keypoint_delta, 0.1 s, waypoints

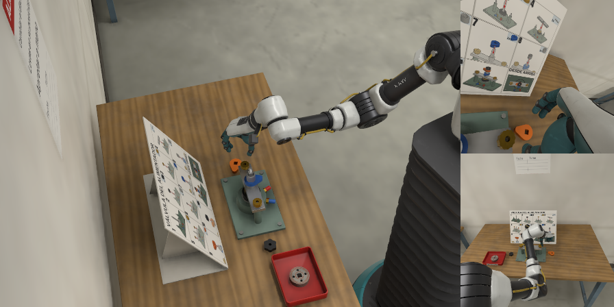R -48 1426 1292, 0 100 1, -92 -1 40, 50, tips 15 14 124, 24 79 125, 6 80 126, -10 40 65, -22 40 59. Base. Camera 1562, -4 74 67, 100 5 0

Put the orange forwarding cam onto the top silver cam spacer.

R487538535497501505502501494t500501500i500500500m500499500r500500500l500500500 B500501500
